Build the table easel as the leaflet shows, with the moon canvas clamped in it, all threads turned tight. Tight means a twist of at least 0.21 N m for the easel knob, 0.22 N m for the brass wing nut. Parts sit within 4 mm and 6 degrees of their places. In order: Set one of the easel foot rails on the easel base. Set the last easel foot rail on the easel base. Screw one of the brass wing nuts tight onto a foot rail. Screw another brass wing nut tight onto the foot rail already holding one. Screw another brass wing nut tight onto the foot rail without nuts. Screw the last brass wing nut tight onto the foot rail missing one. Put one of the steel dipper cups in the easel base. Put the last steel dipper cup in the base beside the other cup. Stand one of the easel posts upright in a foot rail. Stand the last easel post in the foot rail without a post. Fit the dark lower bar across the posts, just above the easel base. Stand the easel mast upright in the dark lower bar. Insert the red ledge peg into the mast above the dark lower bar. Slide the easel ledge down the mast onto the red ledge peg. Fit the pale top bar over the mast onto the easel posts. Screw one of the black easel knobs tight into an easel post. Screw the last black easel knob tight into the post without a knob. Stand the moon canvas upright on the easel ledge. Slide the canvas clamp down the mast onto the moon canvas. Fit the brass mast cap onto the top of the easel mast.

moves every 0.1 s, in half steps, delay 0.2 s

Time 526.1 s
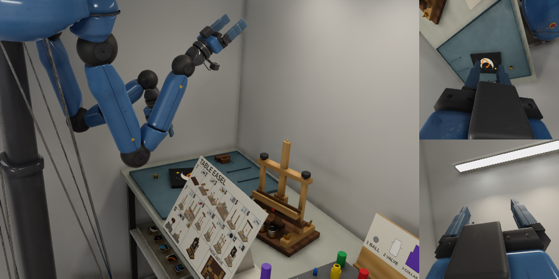C522 R527539617571441539549500413094e449641574 L467655642529596502406528519038e381642644

B501498555
B501499549
B501499543
B501499537
B501499530
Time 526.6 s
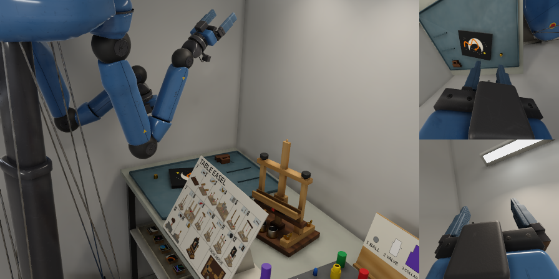C522 R517539653558441556569500428094e452641590 L453655662527596509404528495038e370642644

B501499523
B501499515
B500500508
hold
hold
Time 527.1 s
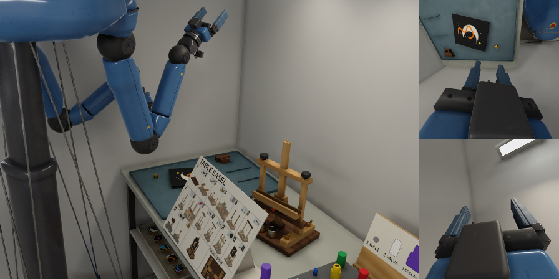C522 R510539667552441561576500435094e452641598 L446655670526596512405528485038e366642643

hold
hold
hold
E499501
E487501
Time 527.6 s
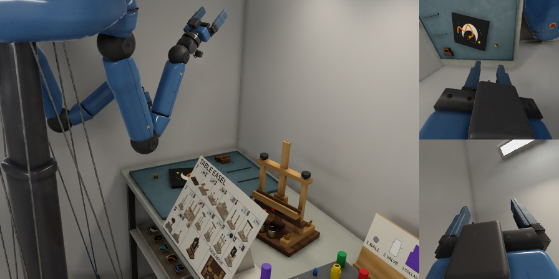C522 R510539668552441562577500436094e452641599 L445655670526596512405528485038e365642643

E464502
E435504
E406506
E380508
E359509
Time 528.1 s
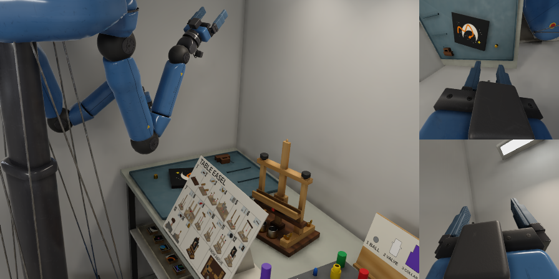C522 R510539668552441562577500436094e452641599 L445655670526596512405528485038e365642643

E345510
E339510
E341510
E351510
E368509
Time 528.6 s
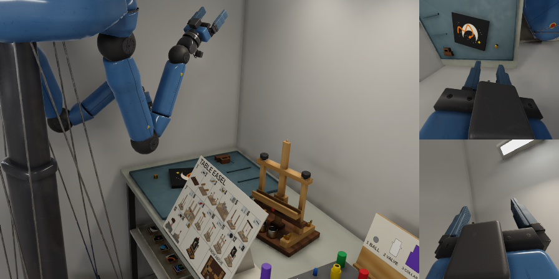C522 R510539668552441562577500436094e452641599 L445655670526596512405528485038e365642643

E392507
E421505
E453503
hold
hold
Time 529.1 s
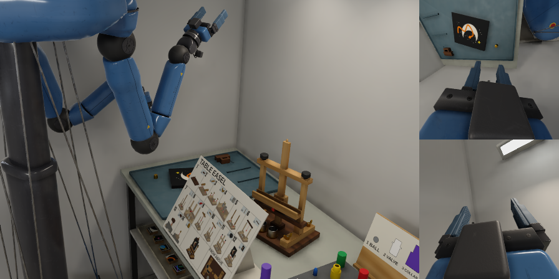C522 R510539668552441562577500436094e452641599 L445655670526596512405528485038e365642643

hold
hold
hold
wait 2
R500508500e500508500 L500508500e500508500
R500524500e500524500 L500524500e500524500
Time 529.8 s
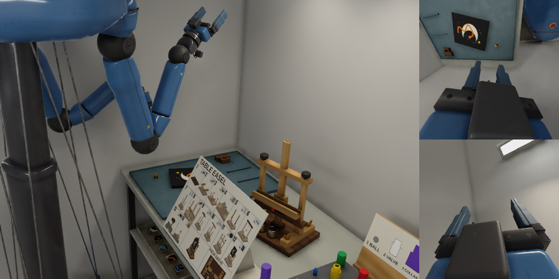C522 R510539668552441562577500436094e452641599 L445655670526596512405528485038e365642643

R500538500e498538499 L500538500e498538499
R500548500e496544494 L500548500e496542499
R500550500e494544492 L500550500e494542498
R500544500e497542497 L500544500e498540499
R500538500e500540500 L498538499e500540500
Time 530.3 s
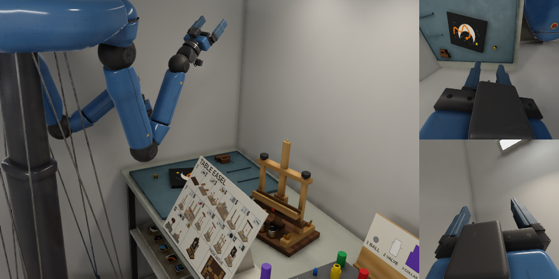C522 R510547668552441562577500436094e451648598 L445663670526596512405528485038e365649642

R498530499e506538508 L498530499e504538501
R500514500e509526511 L500516500e508528503
R500502500
hold
hold
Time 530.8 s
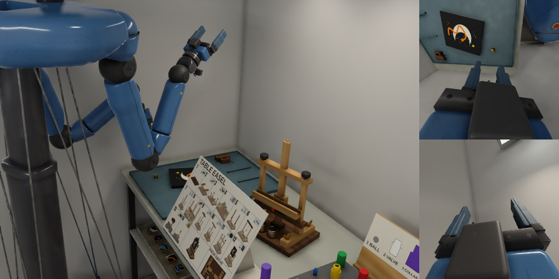C522 R510556668552441562577500436094e452658598 L445673670526596512405528485038e365659643

hold
R501516503493502502460 L504512499499500502462
R506538506485504506460 L514528502498500506500
R509570511473504512460 L525554506496500511500
R513602519459506516460 L537578508495500515500
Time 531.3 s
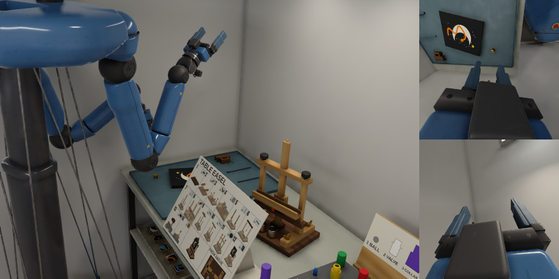C522 R510559668553444564576498435093e451658598 L446674670525596511405526484038e365659643

R516622522452508518460 L544596508494500519500
R516634522448506518460 L547602509493500521500
R514640521443504519460 L545598511496500520500
R515640520443502519460 L541586509496500518500
R513638519445498520500 L529568508496500511500
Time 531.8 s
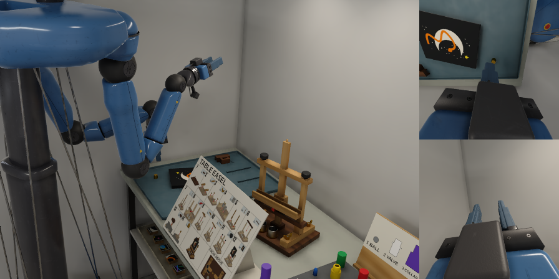C522 R513586673562478575574484434041e445661590 L456696672510599506402511483000e375656646

R511638516445496520500 L518550504498500506500
R510638516443494519500 L508532503499500502500
R508636515442492521500 L502518501
R508636515444490522500 L500508500
R508636513446488522500
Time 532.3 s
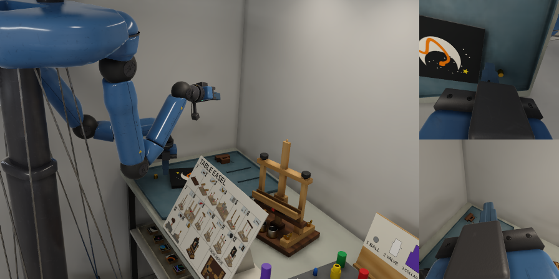C522 R517625678560530574579466449000e444661589 L463713674499600504401500483000e386650649

R507634511446486522500
R505632510448486523500
R505632510449484525500
R505630510451482526500
R503628509451480526500
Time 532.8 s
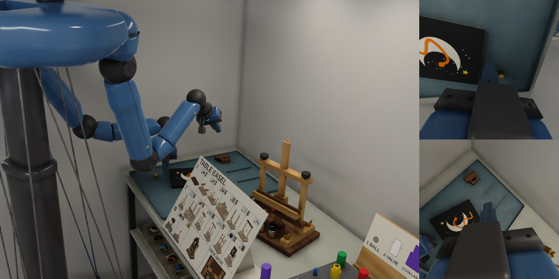C522 R519666682539578549592466482000e451659597 L463714674500600504401500483000e386650649

R504626508453478529500
R504614508459480529500
R503598505467484525500
R499580502475488519500
R499562502483492513500 L498500499
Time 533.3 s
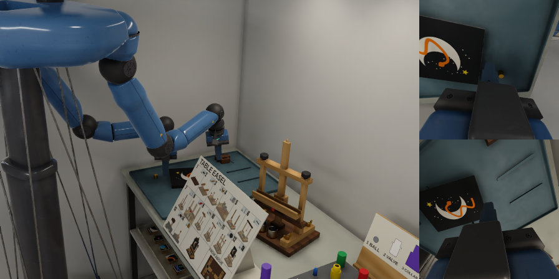C522 R520700685509598515599490510000e463651612 L463714674500600504401500483000e386650649

R498542499491494508500
R498526499497498503500
R499514497
hold
R500500500
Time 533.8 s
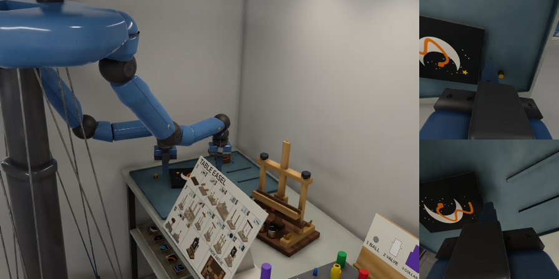C522 R520714685499600504599500517000e471644621 L462714674500600504401500483000e386651649

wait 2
R500504500 L500504500
R500510500 L501510503
R502518501 L501518503
R504524499 L501524503
R504524499 L501524503
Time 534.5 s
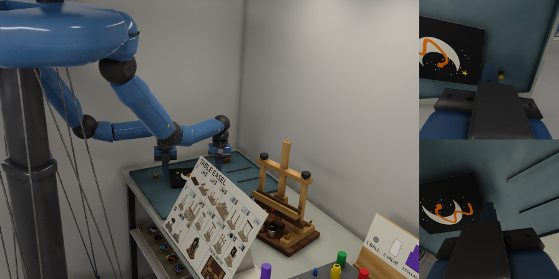C522 R520715685499600504599500517000e471643621 L463715674500600504401500483000e386650649

R502520501498500499500 L501520504
R498512499 L501512503
R496504499 L502506501
R492500497 L506500500
R490500499499500502500 L510498501
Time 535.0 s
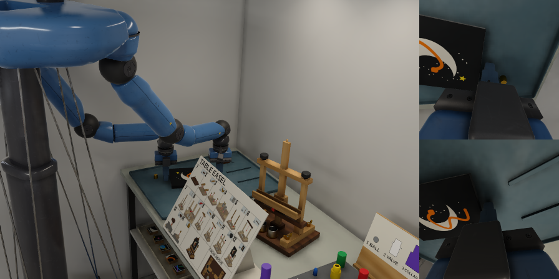C522 R521721685499600503599500517000e472642623 L463721675499600504401500483000e388650649

R488500498 L512498502501500498500
R490500499501500503500 L510500501
R491500497 L508500501501500498500
R492500497 L508500501
hold
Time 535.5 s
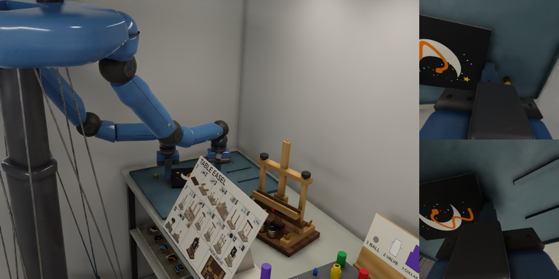C522 R519721685498600503599501517000e471643622 L465721675500600504401501483000e390648650

hold
hold
R492492499 L506488500
R491482497 L506478500499502497500
R491478489499504504500 L506474502499506496500
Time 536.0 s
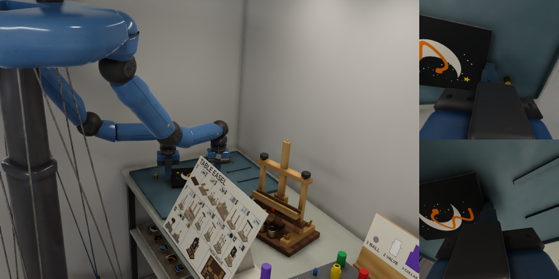C522 R519720684499600504599500516000e470643622 L465721675500600504401500483000e390648650

R491482476499510504500 L504476499501510496500
R490492461499518502500 L503486499499520497500
R490502446497526503500 L503494499499528497500
R488506435497532503500 L503498497499534497500
R485506430497536503500 L506500496499536497500
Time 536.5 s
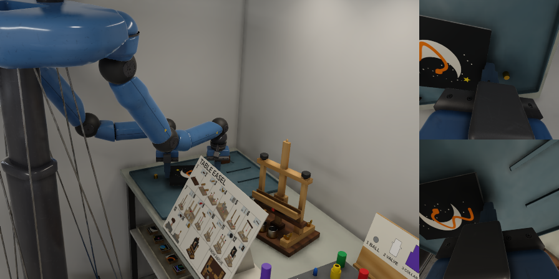C522 R518716678499600504600500506000e468647617 L464717675500600503400500495000e389649650

R483506429497536503500 L508500496497536495500
R481506430499536504500 L509500497497536495500
R478506432499536504500 L510500495499536497500
R476506433497536503500 L513498492499536497500
R475506435497534503500 L517498493497536497500
